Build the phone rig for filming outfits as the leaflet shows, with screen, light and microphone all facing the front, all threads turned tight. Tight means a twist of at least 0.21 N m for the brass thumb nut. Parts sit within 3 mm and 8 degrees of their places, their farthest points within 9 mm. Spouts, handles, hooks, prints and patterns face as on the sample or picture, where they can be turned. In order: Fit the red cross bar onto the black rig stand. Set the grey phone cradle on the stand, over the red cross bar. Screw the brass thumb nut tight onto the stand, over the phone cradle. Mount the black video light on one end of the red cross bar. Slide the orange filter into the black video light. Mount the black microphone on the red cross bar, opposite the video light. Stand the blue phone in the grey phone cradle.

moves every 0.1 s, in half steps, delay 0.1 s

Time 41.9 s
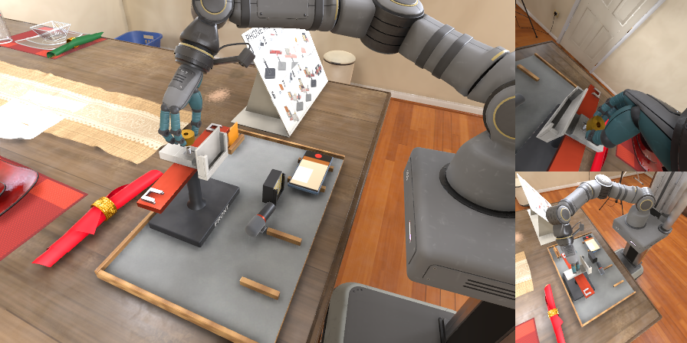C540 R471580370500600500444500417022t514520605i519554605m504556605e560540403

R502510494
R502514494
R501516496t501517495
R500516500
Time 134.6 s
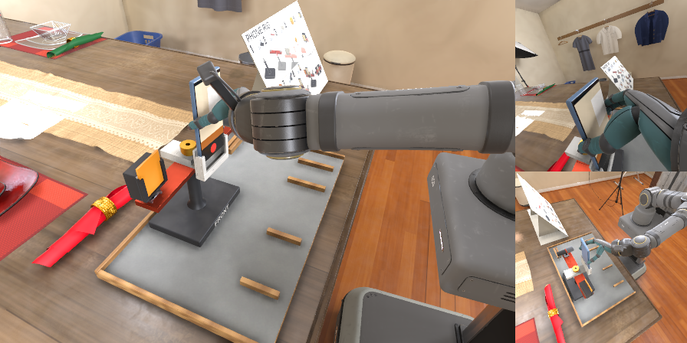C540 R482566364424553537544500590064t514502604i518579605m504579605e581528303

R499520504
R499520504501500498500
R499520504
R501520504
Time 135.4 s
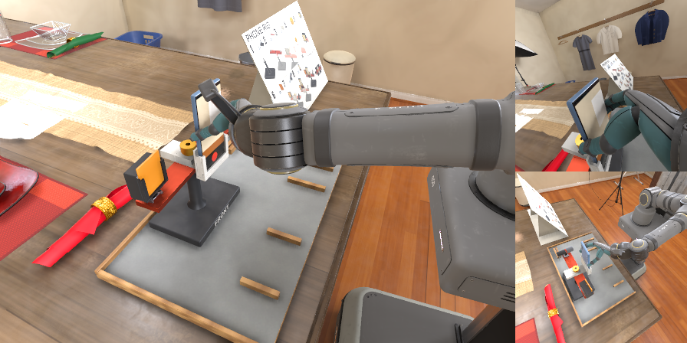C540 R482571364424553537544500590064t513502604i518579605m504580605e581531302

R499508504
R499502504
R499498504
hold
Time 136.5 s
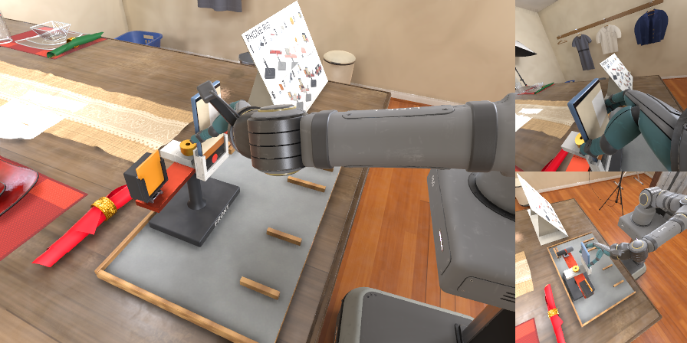C540 R482571364424553538545500589064t511502604i517579605m503580605e580531302

R499500502503506499500
hold
R499500502500504500500
hold
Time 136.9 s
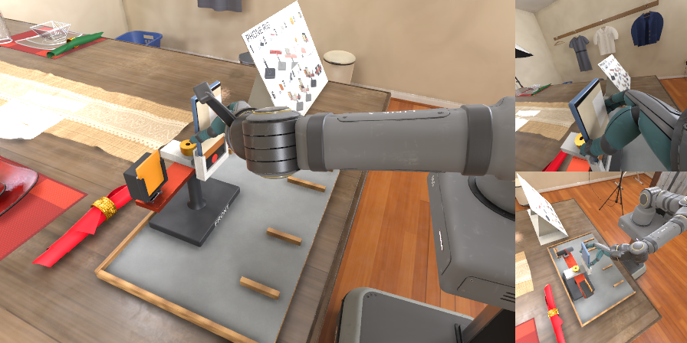C540 R482571364425553540547500588064t511502604i517579605m503580605e580532302

hold
Rt503537494i500475499
hold
R501500503503498499500
R501500503503494499500
R501500504501494498500
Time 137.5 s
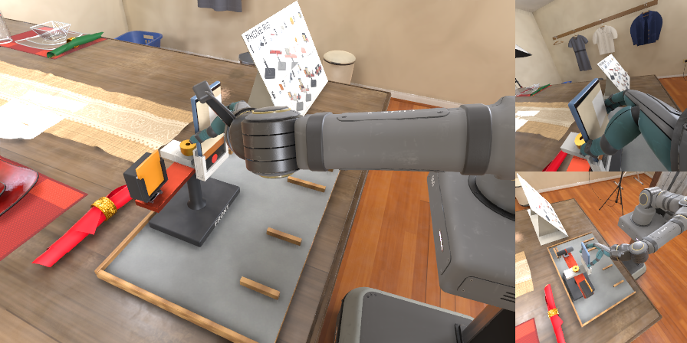C540 R482571364425553540547500588064t511502604i518579605m503580605e580532302

R501500504501496498500
hold
R499500502
Rt503538493
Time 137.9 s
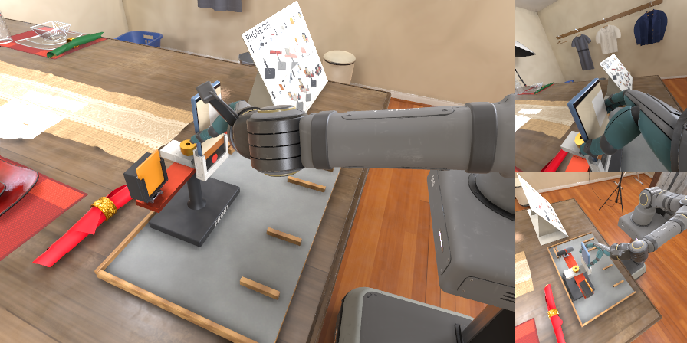C540 R482571364425553538545500589064t512502604i518579605m503580605e580531302

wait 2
R499500502500504500500
R499500502500508500500
R497500501500510500500
R497500501500512500500
R497500501500512500500
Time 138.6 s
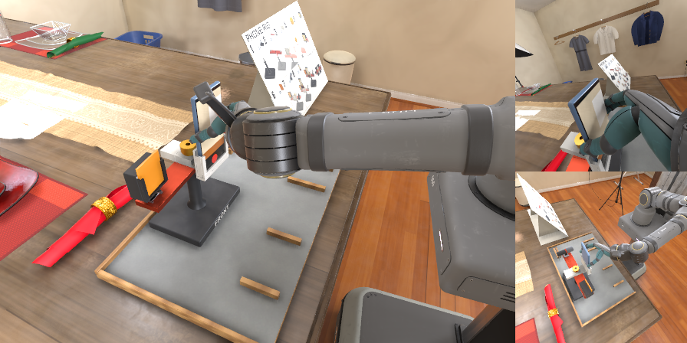C540 R482571364426553541548500588064t512502604i519579605m504580605e579532302

R499500502503510499500
R499500502503508499500
Rt505538493
hold
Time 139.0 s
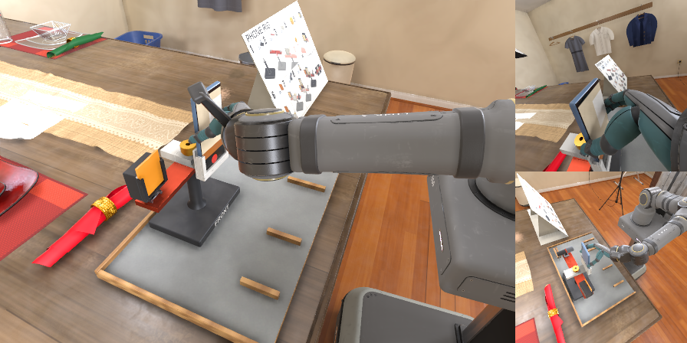C540 R482571364427553544551500586064t511502604i519579605m504580605e578534303

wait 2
Rt505537493i498475498
R500500500500504500500
R500498500500502500500
R501498503500496500500
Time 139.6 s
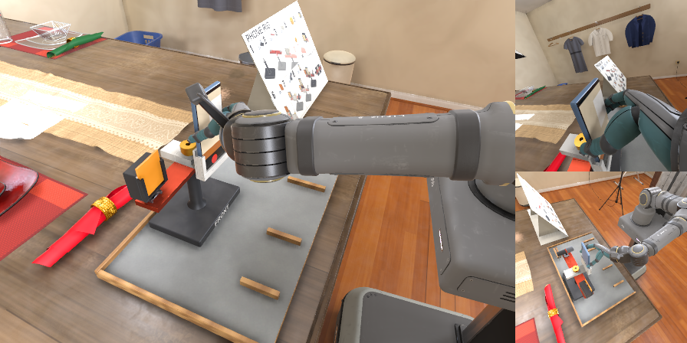C540 R482571364428553544552500585064t512502604i518579605m504580605e578534303

R503498503500490500500e511486498
R503498503500488500500
R503500503500490500500
R503500503500492500500
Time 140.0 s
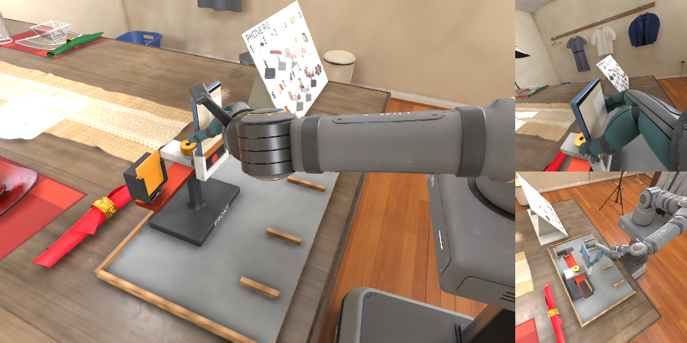C540 R482571364426553540547499588064t513502604i518579605m503580605e579532302

hold
hold
hold
hold
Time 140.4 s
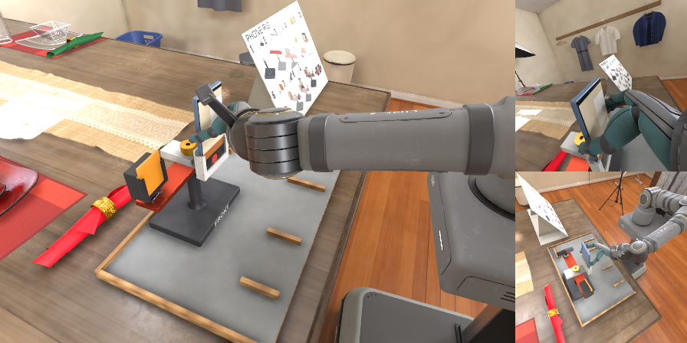C540 R482571364425553539545499589064t514502604i518578605m503580605e580532302

R499498502t502519499i499488501m500494500
Rt500501500i500500501m500500501
R499496502t500499500i500501500m500501500
Rt500499500i500501500m500501500
Rt500499500i500501500m500502500
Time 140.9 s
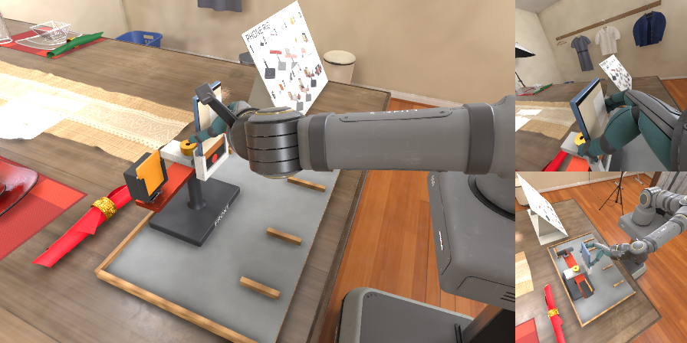C540 R482571364425553539545499589069t513500604i518581605m503581605e580531302

R502498501t500498500i500502500m500503500
R515490495t500490499i500507500m500508500
R533478486t500489499
R556460474t500492499i500505499
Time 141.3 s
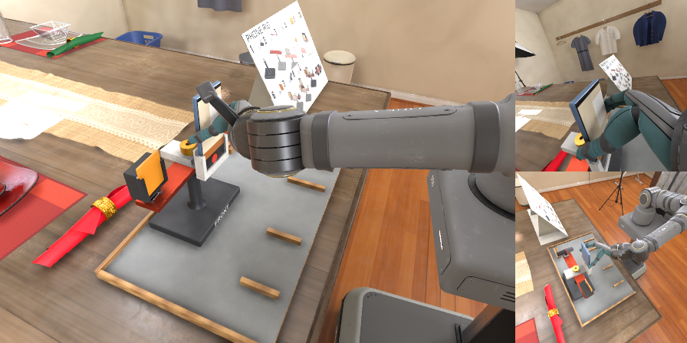C540 R484570363425553539545499589081t513491604i518588604m503588605e582530301

R573448465
R569450468t499500500e577476477
R556460476e559486483
R535476485t500501500
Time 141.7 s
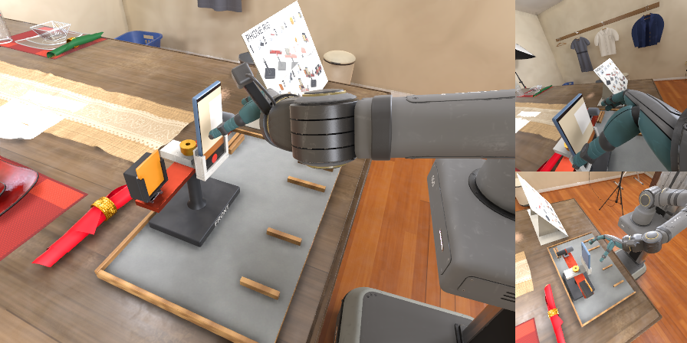C540 R495562358424553538545499589081t513489603i518589604m503590605e594526298

R518486492
hold
hold
hold
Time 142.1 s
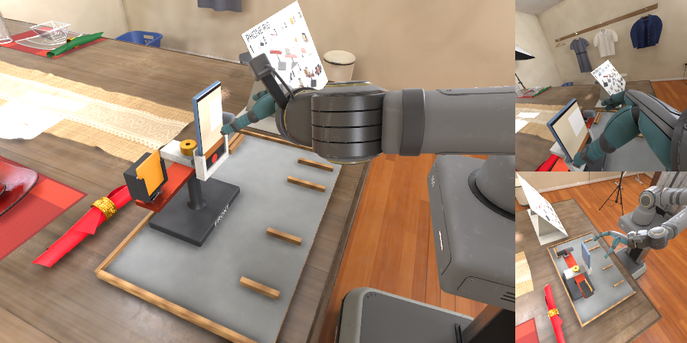C540 R497560356425553539545499589081t513490603i518590604m503590605e597525297

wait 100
R494510493501498498500t500503501i500497501m500499500
R485522482499494497500t500512501i500489501m500493500
R473542464499486496500t500515501i500484501m500488500
R464558448498482495500t500510501m500488500
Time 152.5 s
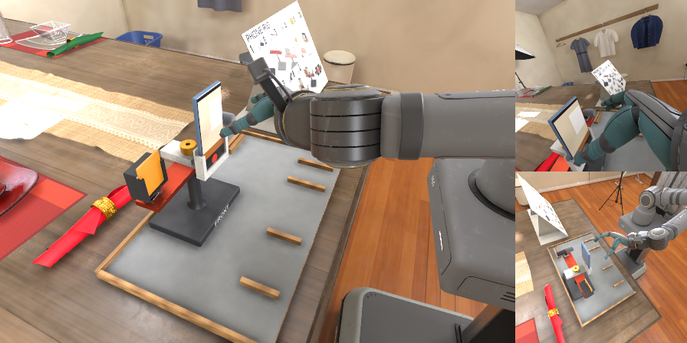C540 R495562354424554537544499590075t513496604i518582605m503586605e596527297

R455572437498476493500t500506500i500495500m500490500
R450580428498474493500i500498500m500495500
R446584427496472492500t500503500i500497500m501500500
R445582429496474492500t500509500i500494500m500499500
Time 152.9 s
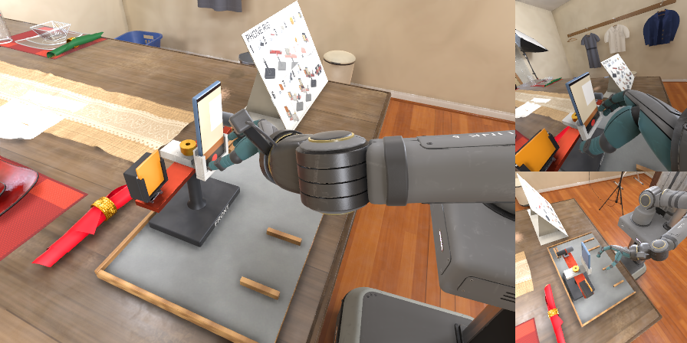C540 R488574344422557527532498595057t513505604i518573605m503575605e592533295

R443578434496474492500t499500500i500501500
R440574442498476493500i500502500
R439566458498480495500m500499500e451536512
R438558473497484497500t500498500
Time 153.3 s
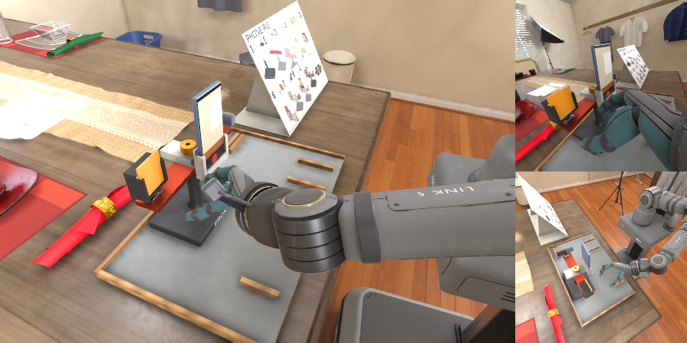C540 R478587332422560516518498598054t512506604i518572605m503574605e586540296

R445542488
R455526501499494497500
R470514506
R483506506500498500500
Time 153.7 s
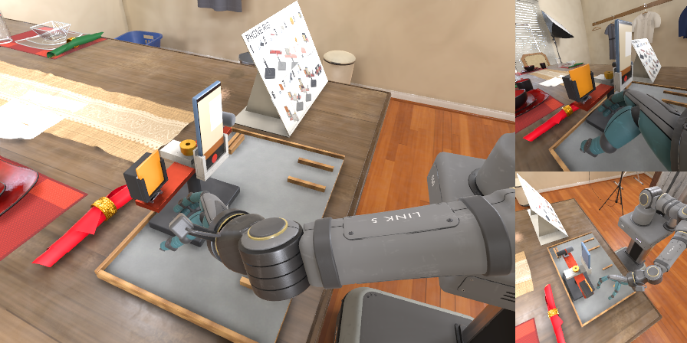C540 R469594330422562511513499599055t512505604i518573605m504574605e578544299

hold
hold
hold
hold
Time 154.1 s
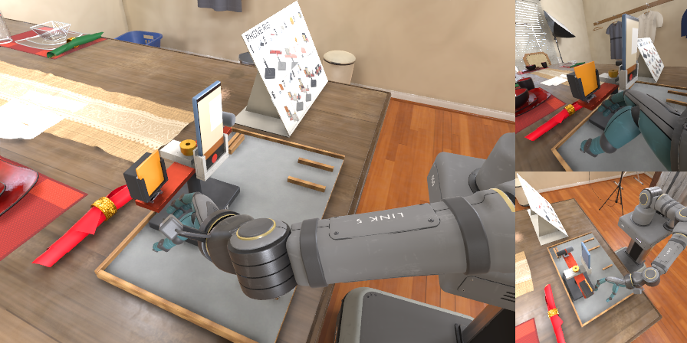C540 R468594330422561511512499599055t512505604i518573605m504574605e578544299

hold
R499498504
R494496504
R492494505
R489496507
R489498507
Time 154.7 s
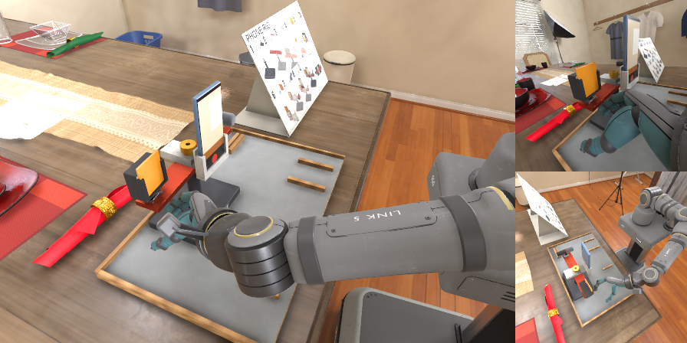C540 R467594331422561511512499599055t512505604i518573605m504574605e577544300

R492498505
R494498504
R494498504
R492500504
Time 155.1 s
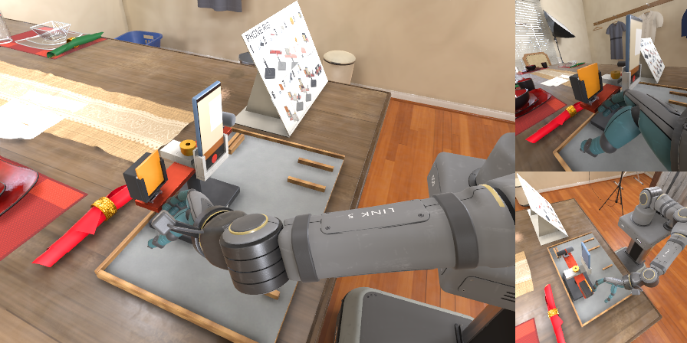C540 R466594331422561511513499599055t512505604i517572605m504574605e576545300

R492500505
R499500502500500500500i502501501
hold
Ri502502501
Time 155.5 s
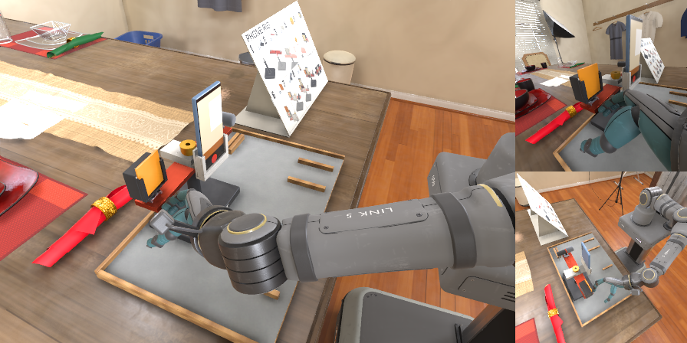C540 R466594331422561511513498599055t512505604i517572606m504574605e576545300

Ri502502500
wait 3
R502500501500498500500
R506500500
R509498499i502502499
R510498497i501502499
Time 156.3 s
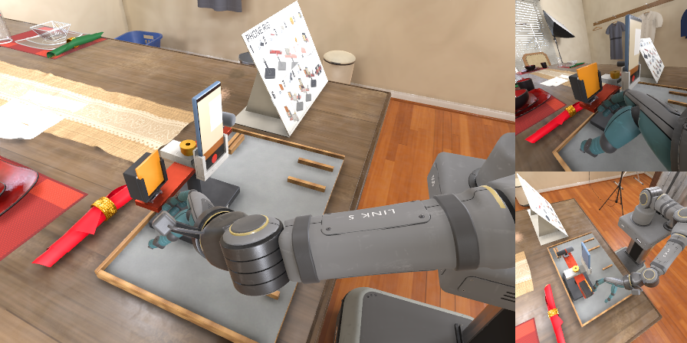C540 R467594331422561511513498599056t512505604i519573606m504574605e577545300

Ri499500500
R504500499
Ri499499500
hold
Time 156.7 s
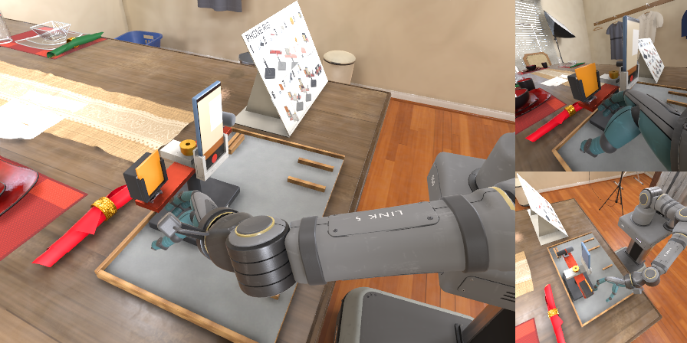C540 R468594330422561511512498599056t512505604i518573605m504574605e578544299

hold
R497498503
R492498505
R489498507
R489500507
R491500507
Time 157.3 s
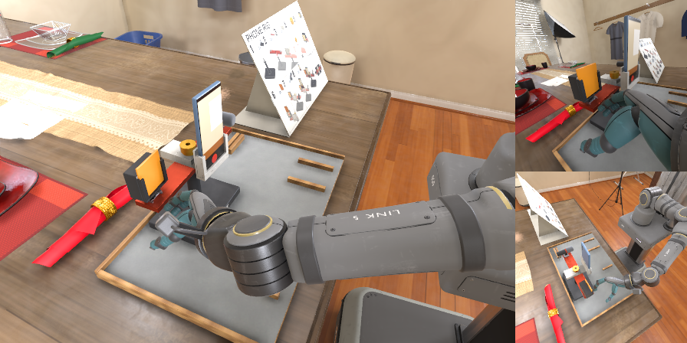C540 R467594331422561511512498599056t512505604i518573605m504574605e576545300

R492500505
hold
hold
Ri500501501
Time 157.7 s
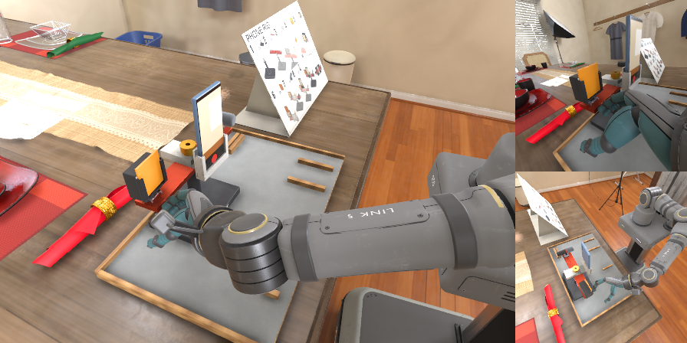C540 R466593331422561511513498599055t512505604i517572605m504574605e576545300

hold
R499500502i501501501
R504500499
R507500498
R510500497
hold
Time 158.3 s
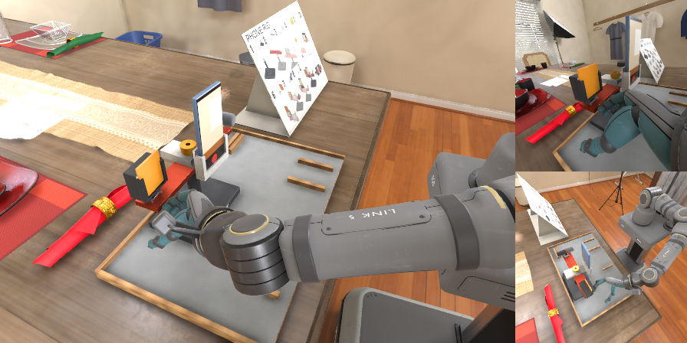C540 R467594331422561511512498599056t512505604i518573606m504574605e577545300

R506500500
Ri500500499
hold
hold
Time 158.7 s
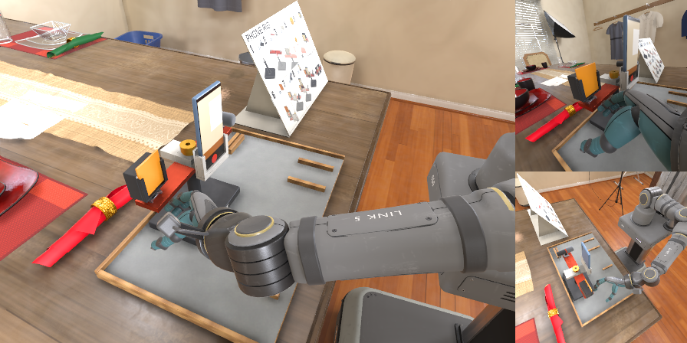C540 R468594331422561511512498599056t512505604i518573605m504574605e578545299

hold
R497498503
R492498504
R489498507
R489500507
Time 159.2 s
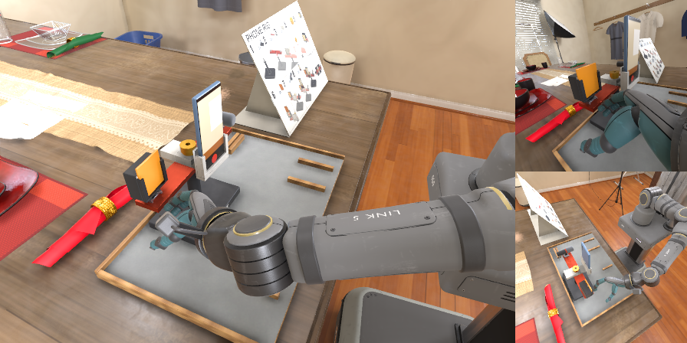C540 R466594331422561511512498599056t512505604i518573605m504574605e577545300

R491500507
R492500505
R492500505
Ri500501501
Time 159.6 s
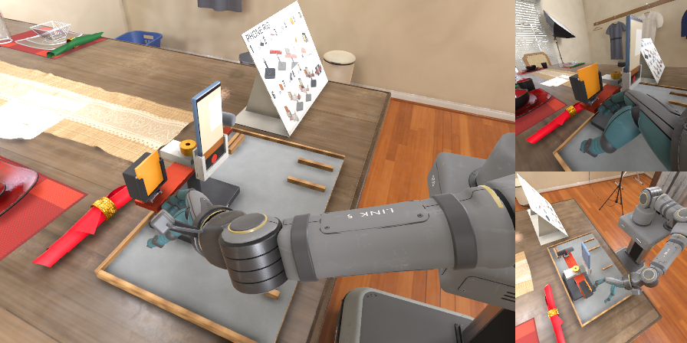C540 R466593331422561511513498599055t512505604i517572605m504574605e576545300

Ri501501501
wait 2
Ri502502500
R499502502
R504502499
R517502494i502502500
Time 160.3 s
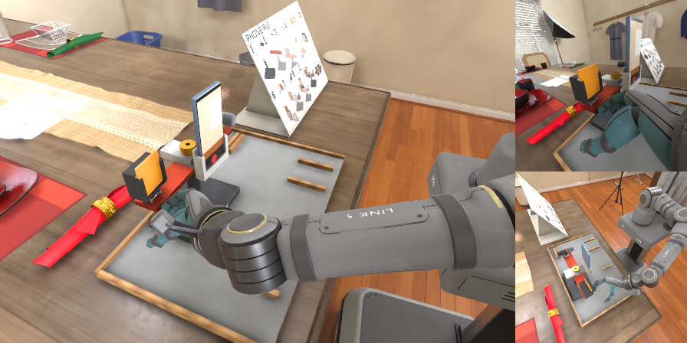C540 R466594331422561511513498599055t512505604i518572605m504574605e576545300

R532498488
R552484479
R570468472i499500500
R579456469i499499500e576454472
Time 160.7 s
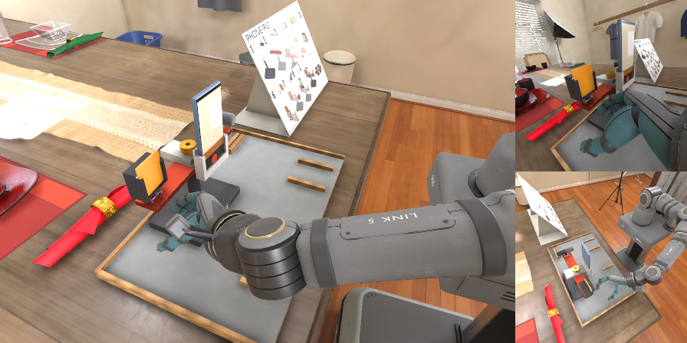C540 R473592328422561511512498599056t512505604i519574605m504574605e583542296

R579452469e578450479
R564458477
R547470483
R527482491
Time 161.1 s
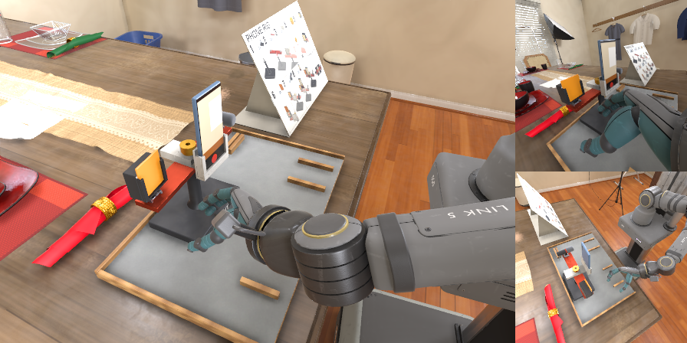C540 R484585324422561510512499599056t512505604i518573605m504574605e594535293

R514490497
hold
R502498501
hold
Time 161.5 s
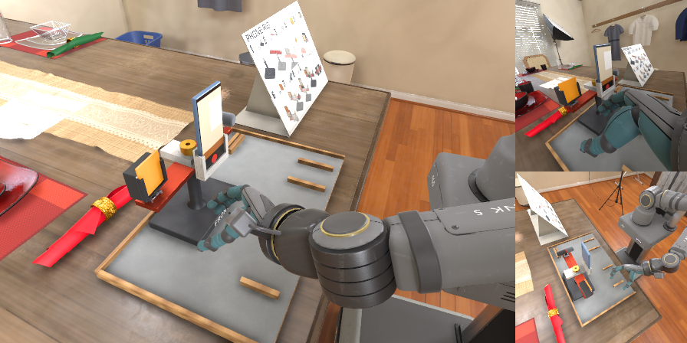C540 R486584323422561511512498599056t512505604i518573605m504574605e596534293

hold
hold
hold
hold
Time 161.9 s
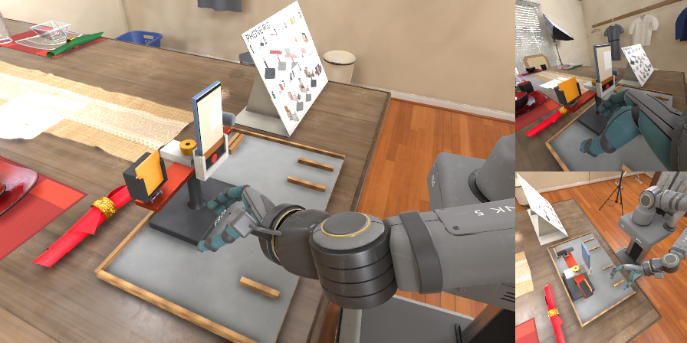C540 R486584323422561511512498599056t512505604i518573605m504574605e596534293

hold
hold
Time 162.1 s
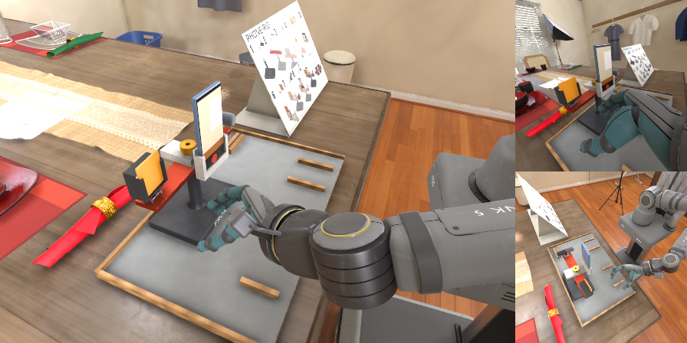C540 R486584323422561511512498599056t512505604i518573605m504574605e596534293

hold
hold
hold
hold
hold
hold
hold
R499498502
done
